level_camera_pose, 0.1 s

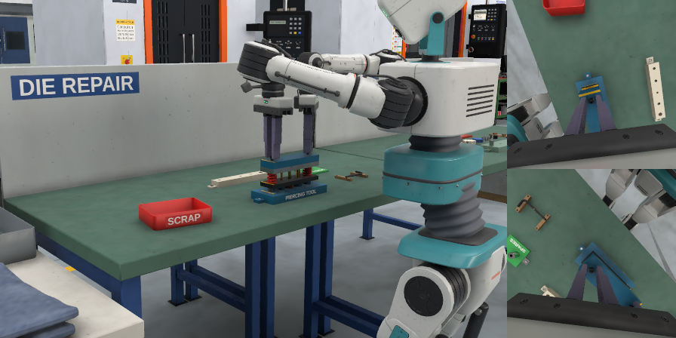R 169 312 1766, 0 100 0, -20 0 -98, 22. L 57 311 1667, 0 100 0, -57 0 82, 22. Base. Camera 448, 0 21 98, 100 -1 0
R542578692500600500480500402022 L514578667500600500443500582022 B500500500

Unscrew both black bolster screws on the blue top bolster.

R542578692500600500436500423022 L514578667500600500489500599022
